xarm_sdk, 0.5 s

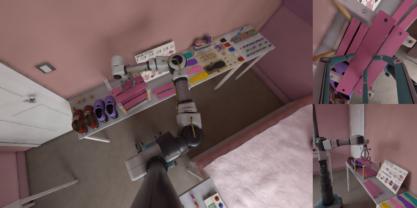R 603 -38 250, 0 1 -100, -99 -12 0, 58, tips 0 -44 199, 26 17 199, -26 17 199. Base. Camera 35 -30 1170, 32 -16 -93, -44 -90 0
arm.set_servo_cartesian([602.7, -38.3, 250.4, -179.9, 0.3, -82.9])
arm.set_gripper_position(283)
arm.move_thumb(0.0, -44.1, 199.4)
arm.move_index(26.1, 17.4, 198.8)
arm.move_middle(-25.7, 17.3, 198.6)
base.move(0.0, 0.0, 0.0)

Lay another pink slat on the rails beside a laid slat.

arm.set_servo_cartesian([603.0, -38.5, 242.8, -179.8, -0.3, -82.9])
arm.set_gripper_position(209)
arm.move_thumb(0.0, -25.6, 196.5)
arm.move_index(27.0, 6.3, 197.7)
arm.move_middle(-26.6, 6.1, 197.5)
